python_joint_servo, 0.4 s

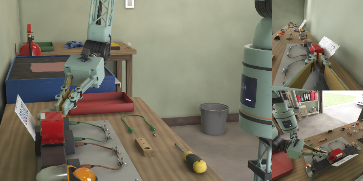R joints 3 61 111 110 66 5, 871 247 109, 41 84 -36, 91 -42 6, 8. Torso joints 265. Camera 909 1420 434, -21 -95 -23, -98 22 0
arm.servo_j([0.052, 1.064, 1.929, 1.913, 1.148, 0.085])
arm.gripper.move(0.008)
torso.move(0.265)

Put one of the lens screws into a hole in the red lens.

arm.servo_j([-0.003, 1.129, 1.959, 2.180, 1.287, 0.004])
arm.gripper.move(0.009)
